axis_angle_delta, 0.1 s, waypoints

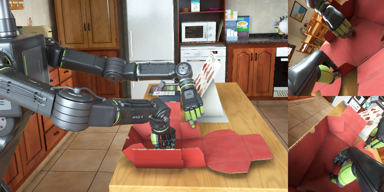R 522 -35 16, 0 1 -100, 14 99 1, 31, tips 18 23 123, 21 68 124, 4 70 124, -12 72 122, -28 74 109. L 656 118 65, 24 -3 -97, 5 100 -2, 0, tips 15 -40 124, 17 -52 126, 6 -44 64, -10 -41 57, -21 -40 52. Base. Camera 545 -1081 518, -6 96 -27, 100 5 -4

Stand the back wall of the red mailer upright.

right position: -0.2 -0.2 -2.0; rotation: 0.60 0.80 0.07 0.4; gripper: 1.6; thumb: -0.2 0.8 -0.1; index: 0.0 -0.1 0.0; middle: 0.0 0.0 0.1; ring: 0.0 0.0 -0.1; little: 0.0 0.0 0.0
left position: -1.6 -0.1 0.7; rotation: -0.95 -0.28 -0.16 1.4; thumb: 0.3 -2.2 -1.0; index: 0.4 2.4 -1.2; middle: 0.0 0.0 -0.1; ring: 0.0 0.0 0.0; little: 0.0 0.0 0.0
base: 0.0 0.0 -0.1
